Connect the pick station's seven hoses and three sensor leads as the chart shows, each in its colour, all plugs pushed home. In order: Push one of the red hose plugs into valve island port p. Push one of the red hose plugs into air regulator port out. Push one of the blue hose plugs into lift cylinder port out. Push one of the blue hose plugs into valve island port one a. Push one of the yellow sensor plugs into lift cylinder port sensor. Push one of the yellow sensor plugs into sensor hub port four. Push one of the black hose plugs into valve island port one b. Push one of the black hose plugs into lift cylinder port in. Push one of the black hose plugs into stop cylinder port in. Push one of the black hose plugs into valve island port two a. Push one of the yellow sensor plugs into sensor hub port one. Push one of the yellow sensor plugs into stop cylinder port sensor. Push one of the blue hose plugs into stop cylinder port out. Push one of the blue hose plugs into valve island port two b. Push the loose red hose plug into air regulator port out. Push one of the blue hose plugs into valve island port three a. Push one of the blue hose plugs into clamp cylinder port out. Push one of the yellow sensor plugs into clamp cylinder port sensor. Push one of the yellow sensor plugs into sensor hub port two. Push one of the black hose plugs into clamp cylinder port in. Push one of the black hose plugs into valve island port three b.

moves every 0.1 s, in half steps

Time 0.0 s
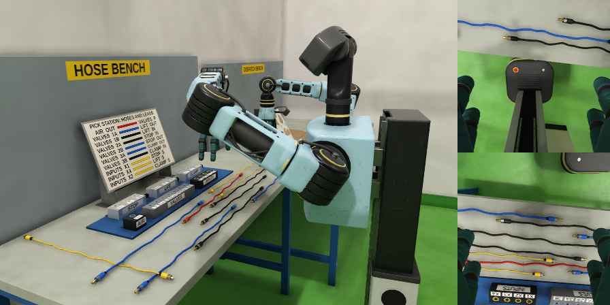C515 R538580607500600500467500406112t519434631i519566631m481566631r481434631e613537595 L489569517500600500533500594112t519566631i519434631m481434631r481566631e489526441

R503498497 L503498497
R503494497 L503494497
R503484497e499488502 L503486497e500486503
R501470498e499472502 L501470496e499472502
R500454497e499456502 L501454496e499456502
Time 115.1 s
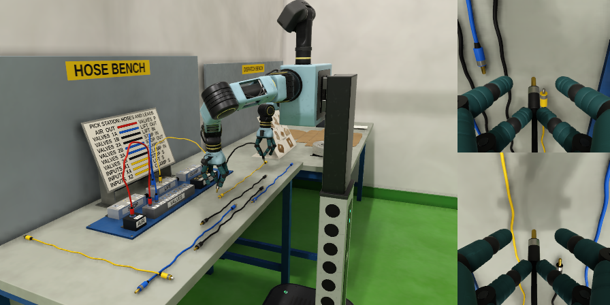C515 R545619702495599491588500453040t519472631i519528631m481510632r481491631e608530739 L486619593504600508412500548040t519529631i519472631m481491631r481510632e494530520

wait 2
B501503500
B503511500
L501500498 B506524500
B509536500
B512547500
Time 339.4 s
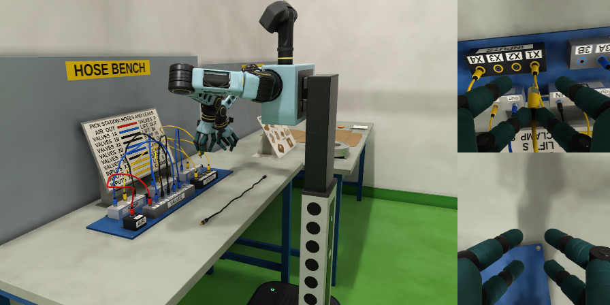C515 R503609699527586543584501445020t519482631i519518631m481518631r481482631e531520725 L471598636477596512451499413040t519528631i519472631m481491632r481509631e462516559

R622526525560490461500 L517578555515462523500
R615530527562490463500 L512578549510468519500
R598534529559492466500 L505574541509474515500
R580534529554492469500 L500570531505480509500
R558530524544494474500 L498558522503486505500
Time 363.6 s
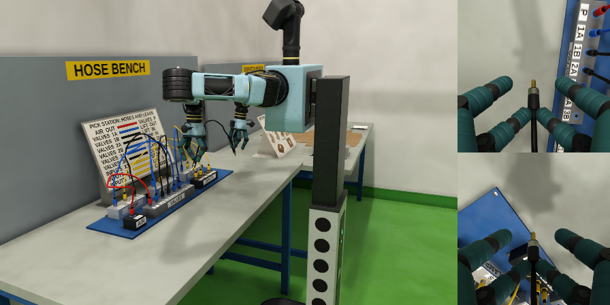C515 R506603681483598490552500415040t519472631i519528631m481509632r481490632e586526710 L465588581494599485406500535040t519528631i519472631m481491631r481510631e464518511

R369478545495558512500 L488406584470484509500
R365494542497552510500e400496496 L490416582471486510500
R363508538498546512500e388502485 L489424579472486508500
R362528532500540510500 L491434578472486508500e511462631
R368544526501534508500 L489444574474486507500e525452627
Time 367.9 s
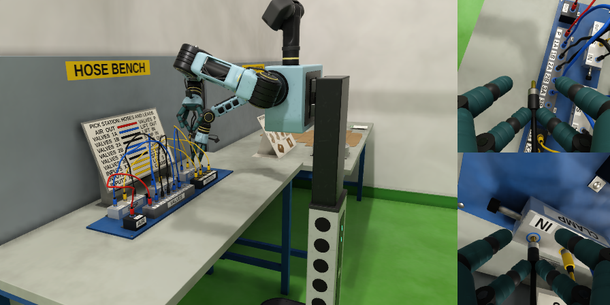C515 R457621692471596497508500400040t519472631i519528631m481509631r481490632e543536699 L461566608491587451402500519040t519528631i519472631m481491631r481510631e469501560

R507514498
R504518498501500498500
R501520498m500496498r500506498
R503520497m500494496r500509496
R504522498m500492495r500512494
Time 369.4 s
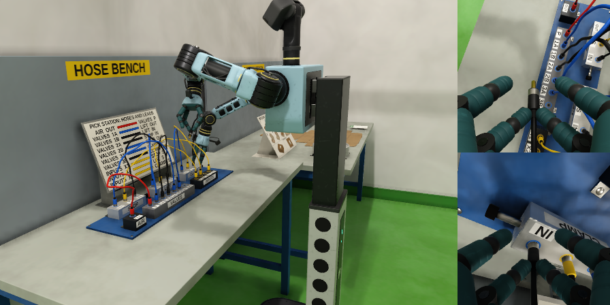C515 R458623692470595498508500400040t519472631i519528631m481509633r481490633e543538699 L461566608491587451402500519040t519528631i519472631m481491631r481510631e469501561

Rm500485493r500516493
hold
hold
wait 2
Rt500510500i500495500m500496498r500504498
hold
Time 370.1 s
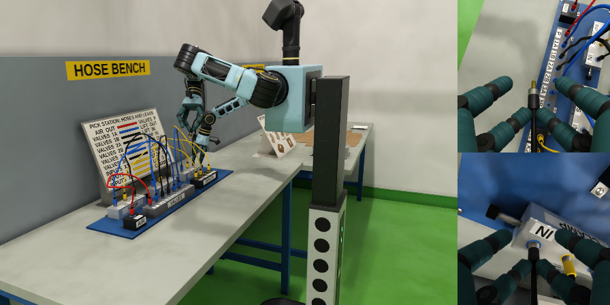C515 R458623692471596498508500400038t519473631i519528631m481510633r481490633e543538699 L461566608491587451402500519040t519528631i519472631m481491631r481510631e469501560

Rt500505500i500495500
Rt500504500i500495500
R504496498t500502500i500495500m500496499r500504499 L500500497503496500500
R510488498t500501500i500499500m500495498r500505498 L500502497507488498500
R518476497t500501500i500497500m500509498r500491498 L498502496514476499500
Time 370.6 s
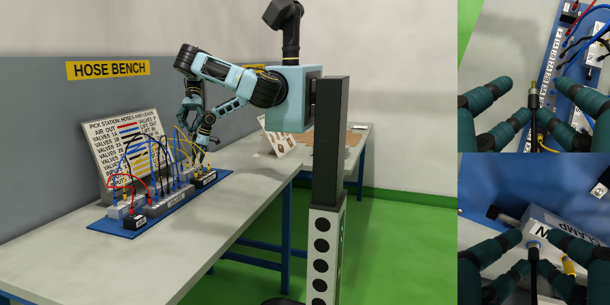C515 R459623692471596498508500400023t519482631i519520631m481510633r481489633e544537699 L460566608492587452401500516040t519528631i519472631m481491631r481510631e469501560

R527462496500498497500m500511498r500490498 L498504496520464498500
R539452493501496496500m500511498r500489498 L497508495526454500500
R550448492502494491500m500504500r500496500e532466521 L498512496530446501500e484504450
R559450491502490488500e533464520 L498518496533440504500e486500445
R564452491500488484500r500502501 L498520499533438507500e487502443
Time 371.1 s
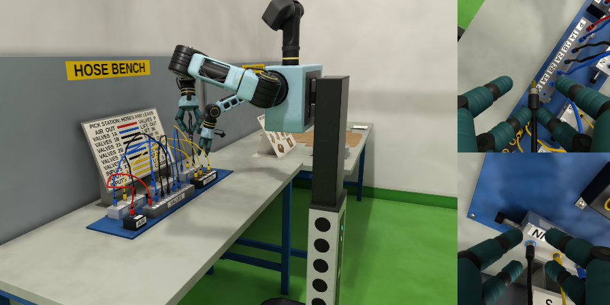C515 R467613691475597498511501401020t519482631i519518631m481519631r481480631e551531704 L460568609505595469402500482040t519528631i519472631m481491631r481510631e465501551

R569456489501486480500m500499500 L498524499531438510500e489506444
R573458487502482478500r500501500 L499528502531438513500e491506448
R580460485505480475500 L500532503529438516500
R585462485506476471500 L501538506527438517500
R589464483510472466500 L501542506525438520500
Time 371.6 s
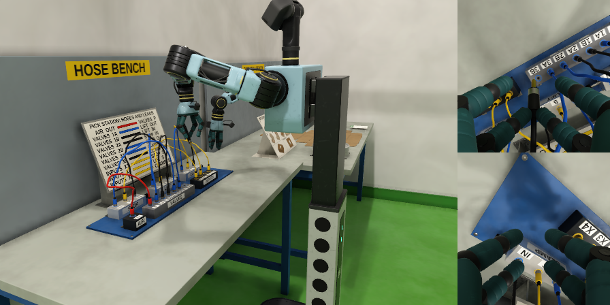C515 R483605689490599498524501403020t519482631i519518631m481519631r481482631e559525708 L459575610504600493420499440040t519528631i519472631m481491631r481510631e464502539

R591468481512468463500 L501548508523438522500
R595472479516464459500 L501554508522438523500e501496496
R597476476520460454500 L501562511519440524500
R597480476524458452500 L500566510515442526500
R592484477528456450500e462482487 L500570510512448523500
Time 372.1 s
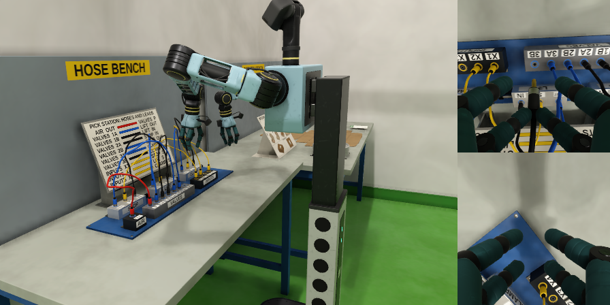C515 R504599685517598511549501413020t519482631i519518631m481519631r481482631e561522708 L459587613487599506456500410040t519528631i519472631m481491631r481510631e464502539

R585490479532456451500e450484482 L500572510509454520500
R576498480535456454500e441490477 L499574507506462518500
R569504482538458456500e435502472 L496574507504468517500
R561512483541458456500e424508463 L496576505504474514500e494554542
R553516486543462460500 L495574503504480511500e491564529
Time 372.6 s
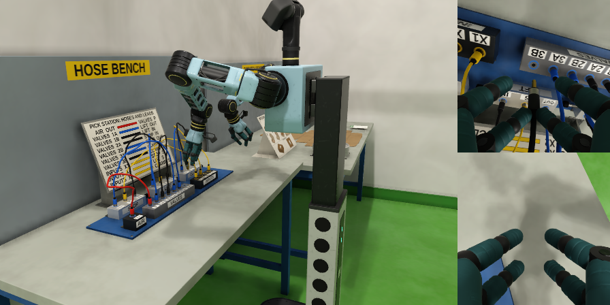C515 R520598682538581544574501433020t519482631i519518631m481519631r481482631e550520704 L458603615472596505483500401040t519528631i519472631m481491631r481510631e463508550

R539522491542468465500 L493572502501486508500
R528522494537474474500 L493564499501492506500
R517520498528482482500 L493550499e497546510
R510514500517488488500 L496532499500498503500e498536506
L498516499
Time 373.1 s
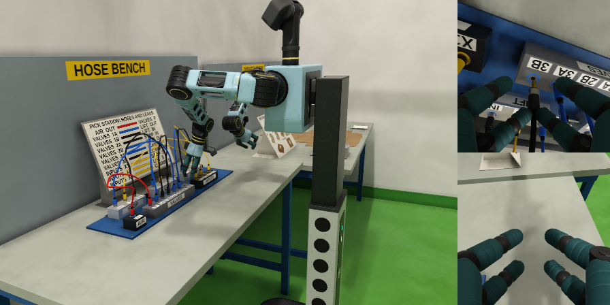C515 R526602682542559569586501448020t519482631i519518631m481519631r481482631e536525695 L456616616468595503490500401040t519528631i519472631m481491631r481510631e462519553

R503502500504498498500
hold
R501500498
hold
L498502499
L496508502
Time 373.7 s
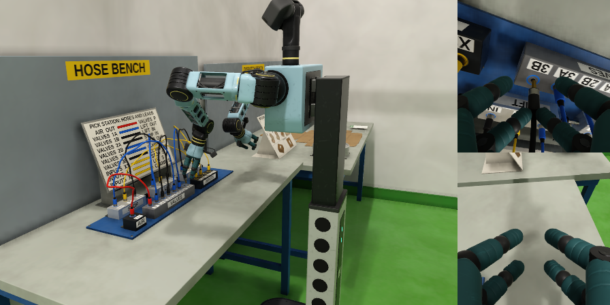C515 R526603682542557571586501449020t519482631i519518631m481519631r481482631e535526695 L456617616468595503490500400040t519528631i519472631m481491631r481510631e462520553

L494512501
L494512501
L494508501
L494506501e498514493
L496504499e498518493
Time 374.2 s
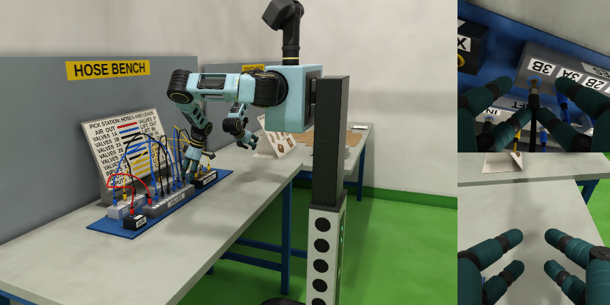C515 R526603682541557571586501449020t519482631i519518631m481519631r481482631e535526695 L454619616468595503490500400040t519528631i519472631m481491631r481510631e462522554

L497504497e496522489
L498504499e496516492
L500504497
L503506497
hold
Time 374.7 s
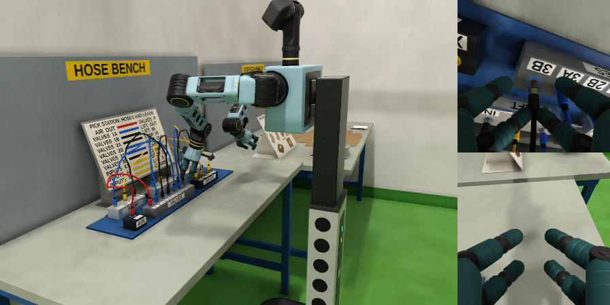C515 R526603682541557571586501449020t519482631i519518631m481519631r481482631e536526695 L453621616468595503490500400040t519528631i519472631m481491631r481510631e462525552

hold
hold
L506504499
L508506499
L513508497
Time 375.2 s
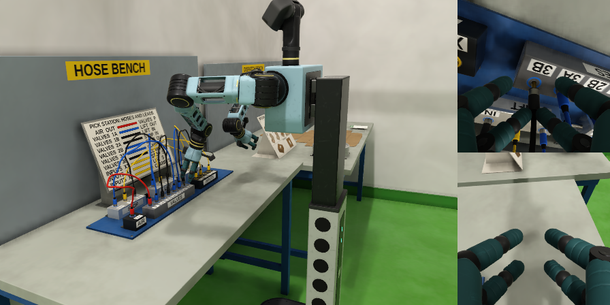C515 R526603682541557571586501449020t519482631i519518631m481519631r481482631e535526695 L454621616467594503490500400040t519528631i519472631m481491631r481510631e462525553

L513512497
L510514498
L507518498
L503518497501500498500
L503520497
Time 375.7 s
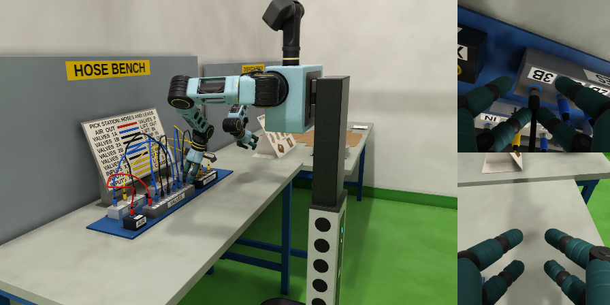C515 R526603682541557571586501449020t519482631i519518631m481519631r481482631e535526695 L455623616467594503490500400040t519528631i519472631m481491631r481510631e462526553

L503522497m500505498r500494498
L503526497m500507497r500491497
L500528497m500510497r500488496
L498526499m500513496r500486495
hold
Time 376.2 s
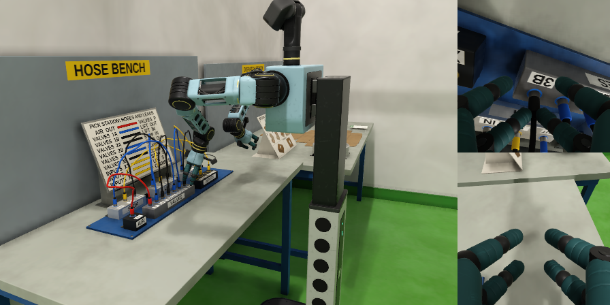C515 R526603681541557571586501449020t519482631i519518631m481519631r481482631e535526695 L455624616466594504490500400040t519528631i519472631m481491631r481510631e462528554

Lr500487496
L500516497
L500506497
L500500497
L500498497
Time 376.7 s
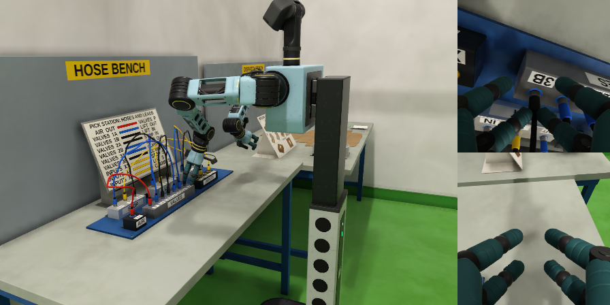C515 R526603682541557571586501449020t519482631i519518631m481519631r481482631e535526695 L455624616467594504490500400040t519528631i519472631m481491631r481510631e462527553

L500498497m500503498r500494498
Lm500506497r500491496
L501500498m500508495r500487494
Lm500511494r500484492
Lm500514493r500483491
Lm500517492
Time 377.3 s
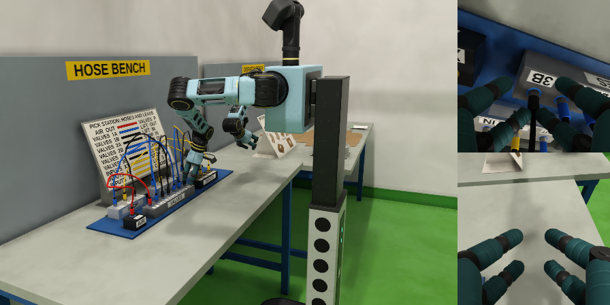C515 R526603682541557571586501449020t519482631i519518631m481519631r481482631e536526695 L455624616468595503490500400040t519528631i519472631m481490631r481509631e462527553

Lt500494500i500506500m500499500r500501500
Lt500497499i500505499m500504498r500496498
Lt500487496i500521493m500519490r500480490
Lt500490497i500517495m500519492r500480491
Lt500491498i500514496m500519492r500480491
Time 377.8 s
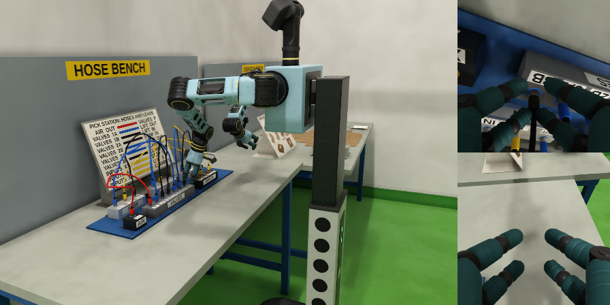C515 R526603682542557571586501449020t519482631i519518631m481519631r481482631e536526695 L455624616468595503490500400011t519516628i519489627m481491631r481510631e462527553

Lt500494499i500508498m500521491r500478490
L504496498t500503503i500492505m500490500r500510500
L511482496500502500500m500488500r500511499
L524464493500504497500m500486499r500512499
L544438484498514490500m500493500r500506500
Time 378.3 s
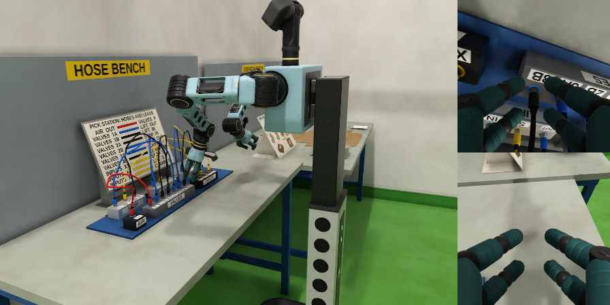C515 R526603682542557571586501449020t519482631i519518631m481519631r481482631e536526695 L458620616469595504489500401018t519518631i519483631m481480631r481520631e461526552

L560422474497526482500m500499500r500501500e495444459
L566422458495540475500i500499500m500503500r500498500
L560432446491550470500
L546446437487556466500
L535460435484558466500
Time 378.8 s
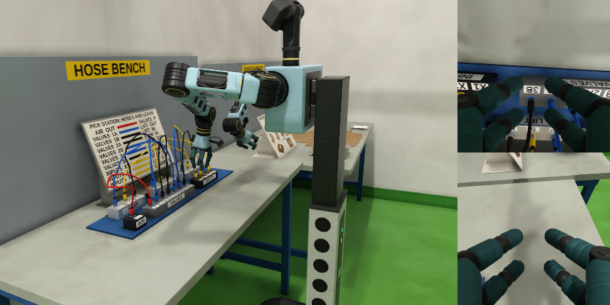C515 R526603682542557571586501449020t519482631i519518631m481519631r481482631e536526695 L470605606489599505458500409020t519518631i519482631m481482631r481518631e460515539

L523470434481558466500
L517478432477558468500
L510482431476558470500
L506488430473560473500
L502492429471558476500e501496496
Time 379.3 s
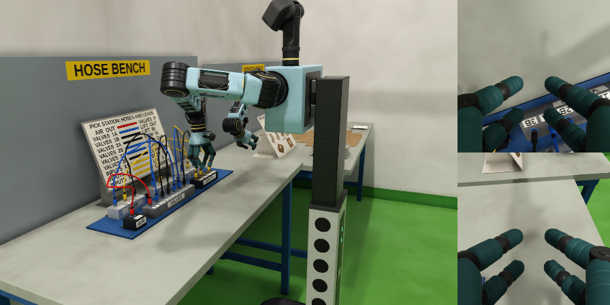C515 R526603682542557571586501449020t519482631i519518631m481519631r481482631e536526695 L473601591510599489423500436020t519518631i519482631m481482631r481518631e461514528

L499496429467558478500
L495498431464558481500
L493500430463558482500
L490504430462558487500
L488506430462558489500
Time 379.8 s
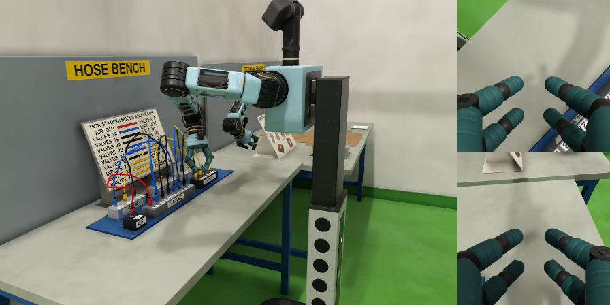C515 R526603682542557571586501449020t519482631i519518631m481519631r481482631e536526695 L471601575511591459404500474020t519518631i519482631m481482631r481518631e461514530

L486510429459558493500
L485512430458556497500e498500543
L483516432456556500500
L482520434456554503500
L483524439457550506500
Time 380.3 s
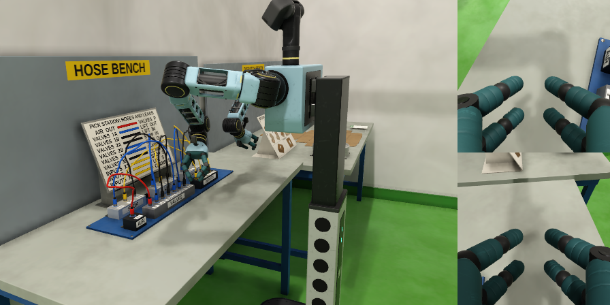C515 R526603682542557571586501449020t519482631i519518631m481519631r481482631e535526695 L467604560490574433401500515020t519518631i519482631m481482631r481518631e460515538

L485524446460544508500
L487522459467536509500
L490518471475526508500
L496512483485514506500
L499506492
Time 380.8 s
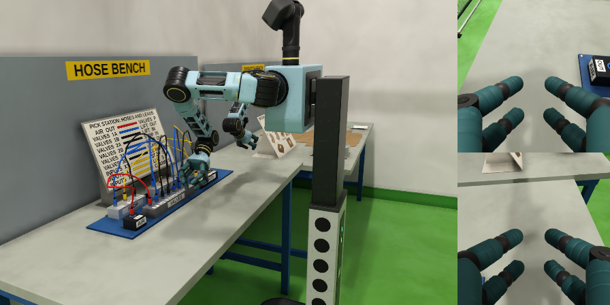C515 R526603682541557571586501449020t519482631i519518631m481519631r481482631e535526695 L464608553472558424406501535020t519518631i519482631m481482631r481518631e461519547

hold
hold
hold
hold
hold
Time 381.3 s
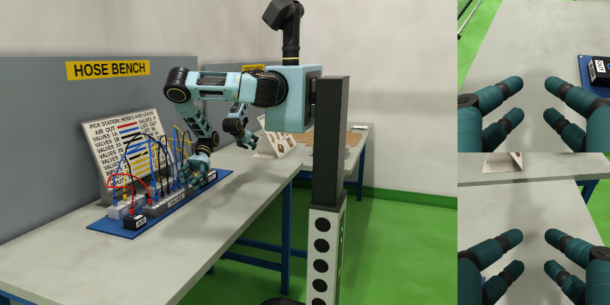C515 R526603682542557571586501449020t519482631i519518631m481519631r481482631e535526695 L464608553471558423406500535020t519518631i519482631m481482631r481518631e461520547

hold
hold
hold
hold
hold
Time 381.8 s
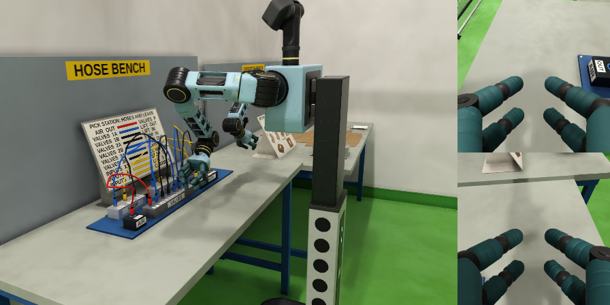C515 R526603682542557571586501449020t519482631i519518631m481519631r481482631e535526695 L464608553471558423406500535020t519518631i519482631m481482631r481518631e461520547

done
